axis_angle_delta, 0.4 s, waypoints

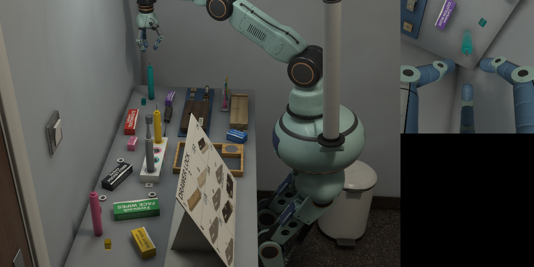R 593 -296 243, -1 0 -100, 100 -3 -1, 38, tips 0 -27 146, 24 14 147, -24 14 147. Base. Camera 226 1716 1099, 6 -84 -53, -100 -8 0

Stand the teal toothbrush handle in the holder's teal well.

position: -0.1 0.0 -1.1; rotation: 0.01 -0.01 1.00 40.1; gripper: 3.8; thumb: 0.0 0.0 0.0; index: 0.0 0.0 0.0; middle: 0.0 0.0 0.0
